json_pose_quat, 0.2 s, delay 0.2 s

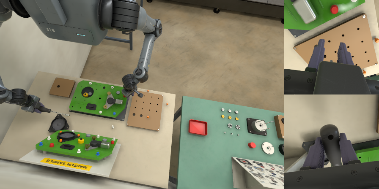R 329 -283 146, 0 0 -100, -100 4 0, 33. L 130 271 142, 0 0 -100, -80 60 0, 29. Base. Camera 541 373 1135, -40 -2 -92, -16 99 5
{"right": {"position": [0.329, -0.283, 0.146], "rotation": [0.000, 0.692, -0.722, -0.003], "gripper": 0.033}, "left": {"position": [0.130, 0.271, 0.142], "rotation": [0.002, -0.446, 0.895, 0.000], "gripper": 0.029}, "base": [0.000, 0.000, 0.000]}

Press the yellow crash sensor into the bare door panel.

{"right": {"position": [0.329, -0.284, 0.147], "gripper": 0.001}, "left": {"position": [0.130, 0.262, 0.141], "rotation": [0.001, -0.460, 0.888, 0.000]}}
